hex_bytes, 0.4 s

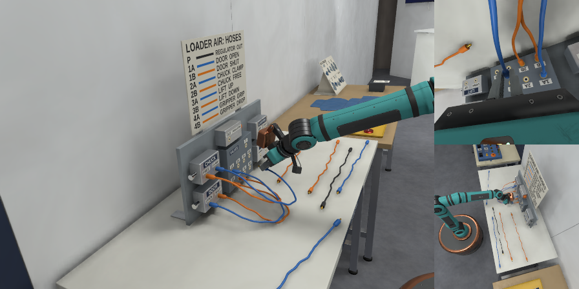R 136 541 1131, -49 71 51, -72 0 -70, 13. Camera 650, -3 36 93, 100 8 0

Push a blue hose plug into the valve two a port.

68E91593C62C806617FFC
